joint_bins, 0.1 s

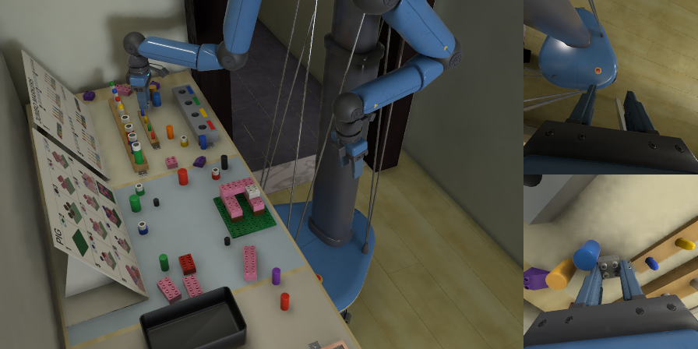R joints 50 6 91 0 -97 -9, 333 -516 24, 0 0 -100, 66 75 0, 30. L joints -6 -55 141 0 -97 1, 73 216 88, -19 2 -98, 9 100 0, 46. Torso joints 701. Base. Camera 958 942 1056, -46 -59 -67, -79 61 0

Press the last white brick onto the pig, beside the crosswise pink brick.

128 128 128 128 128 128 1 129 128 128 128 128 127 125 128 128 128 128
